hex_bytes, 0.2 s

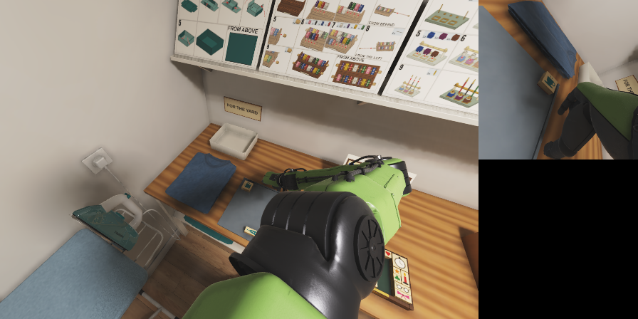R 166 749 474, 24 94 25, -82 5 58, 36, tips 15 11 125, 15 82 125, 6 43 74, -10 40 66. Base. Head -52 49. Camera 828, 0 75 66, 100 0 0

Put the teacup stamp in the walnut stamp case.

8008008008008008009E58008008008008008008008008008008008008F9809907800800
